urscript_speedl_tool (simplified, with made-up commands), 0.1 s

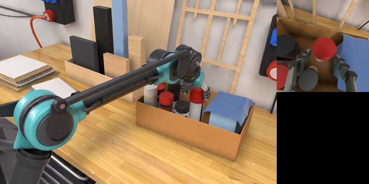R 237 538 921, 30 82 48, 84 0 -54, 77. Camera 714, 0 50 87, 100 0 0

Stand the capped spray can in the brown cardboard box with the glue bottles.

speedl(in_tool([0.040, 0.000, -0.194, 0.00, -0.03, 0.00]), a=5)
rq_move(85)
